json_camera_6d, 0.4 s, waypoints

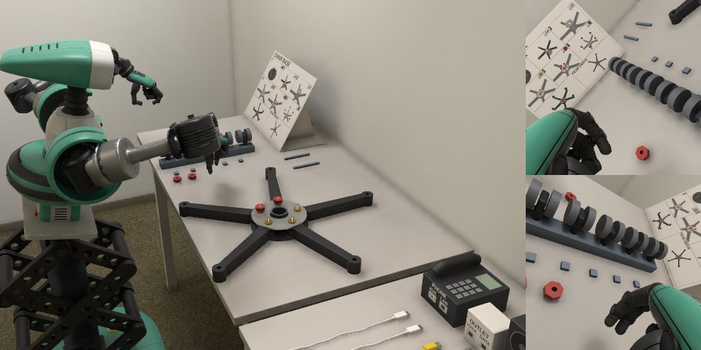R -167 -31 1949, 3 88 47, 13 -46 88, 45, tips 15 17 124, 24 77 125, 7 77 125, -10 40 66, -21 39 60. L -424 -256 2188, 4 88 47, -99 9 -8, 21, tips 17 -22 107, 17 -72 108, 7 -44 75, -9 -40 66, -22 -39 60. Base. Camera 954, -3 -89 -46
{"right": {"position": [-0.167, -0.031, 1.949], "rotation": [-0.991, -0.032, 0.130, 0.130, -0.465, 0.876], "gripper": 0.045, "thumb": [0.015, 0.017, 0.124], "index": [0.024, 0.077, 0.125], "middle": [0.007, 0.077, 0.125], "ring": [-0.010, 0.040, 0.066], "little": [-0.021, 0.039, 0.060]}, "left": {"position": [-0.424, -0.256, 2.188], "rotation": [0.116, 0.467, -0.877, -0.992, 0.089, -0.084], "gripper": 0.021, "thumb": [0.017, -0.022, 0.107], "index": [0.017, -0.072, 0.108], "middle": [0.007, -0.044, 0.075], "ring": [-0.009, -0.040, 0.066], "little": [-0.022, -0.039, 0.060]}, "base": [0.000, 0.000, 0.000]}

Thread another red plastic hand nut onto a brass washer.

{"right": {"position": [-0.212, -0.044, 1.989], "rotation": [-0.903, 0.223, -0.366, -0.428, -0.412, 0.804], "gripper": 0.045, "thumb": [0.015, 0.017, 0.124], "index": [0.024, 0.077, 0.125], "middle": [0.007, 0.076, 0.125], "ring": [-0.010, 0.040, 0.066], "little": [-0.021, 0.039, 0.059]}, "left": {"position": [-0.424, -0.256, 2.188], "rotation": [0.116, 0.467, -0.877, -0.992, 0.089, -0.084], "gripper": 0.021, "thumb": [0.016, -0.022, 0.107], "index": [0.017, -0.071, 0.108], "middle": [0.006, -0.044, 0.075], "ring": [-0.010, -0.040, 0.065], "little": [-0.021, -0.039, 0.059]}, "base": [0.000, 0.000, 0.000]}
